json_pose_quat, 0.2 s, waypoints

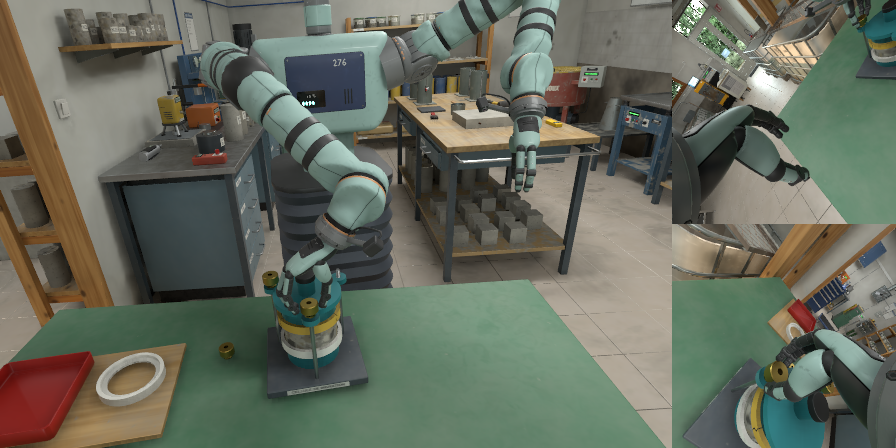R 535 -112 179, 0 0 -100, 0 -100 0, 31, tips 13 17 105, 20 61 105, 6 61 105. L 415 307 303, 0 0 -100, -94 33 0, 55, tips 13 -5 105, 20 -73 106, 5 -73 105. Base. Camera 1092 -128 574, -90 11 -42, 15 99 -7
{"right": {"position": [0.535, -0.112, 0.179], "rotation": [0.000, 1.000, 0.001, 0.000], "gripper": 0.031, "thumb": [0.013, 0.017, 0.105], "index": [0.020, 0.061, 0.105], "middle": [0.006, 0.061, 0.105]}, "left": {"position": [0.415, 0.307, 0.303], "rotation": [0.000, 0.578, -0.816, -0.001], "gripper": 0.055, "thumb": [0.013, -0.005, 0.105], "index": [0.020, -0.073, 0.106], "middle": [0.005, -0.073, 0.105]}, "base": [0.000, 0.000, 0.000]}

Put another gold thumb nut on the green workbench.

{"right": {"position": [0.536, -0.111, 0.179], "rotation": [0.002, 0.999, 0.034, 0.003], "gripper": 0.011, "thumb": [0.013, 0.024, 0.104], "index": [0.020, 0.056, 0.105], "middle": [0.006, 0.057, 0.105]}, "left": {"position": [0.416, 0.309, 0.303], "rotation": [0.001, 0.581, -0.814, 0.000], "gripper": 0.056, "index": [0.020, -0.074, 0.106], "middle": [0.005, -0.074, 0.105]}, "base": [0.000, 0.001, 0.001]}
